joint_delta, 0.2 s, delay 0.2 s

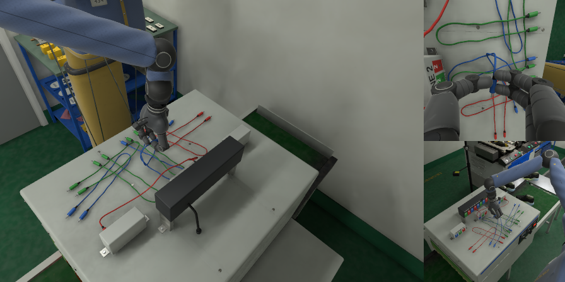R joints 114 36 -124 103 -75 20 -25, 738 -266 107, -14 -7 -99, -99 6 14, 2, tips 0 -15 158, 15 9 160, -15 11 160. Torso joints 933. Base. Camera 1302 -660 887, -41 54 -74, 73 68 9

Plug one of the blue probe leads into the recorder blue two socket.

R471504536405516577851498t500509496i500493497m500492497 T501 B500500500
